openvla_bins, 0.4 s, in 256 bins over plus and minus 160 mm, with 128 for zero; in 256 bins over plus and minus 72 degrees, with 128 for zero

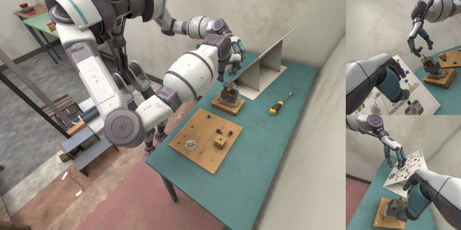R 277 -195 824, 16 62 77, 79 -55 27, 39, tips 24 21 148, 25 101 153, 7 61 122. L 374 -323 964, 31 93 20, -19 -15 97, 40, tips 21 -28 153, 30 -89 155, 6 -89 154. Base. Camera 1524, -12 -64 -76

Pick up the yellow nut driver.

128 128 128 128 128 128 255 127 115 127 133 139 127 130 163 137 128 128 128 128 128 128 88 128 128 128 128 128 128 128 128 128 128 128 128
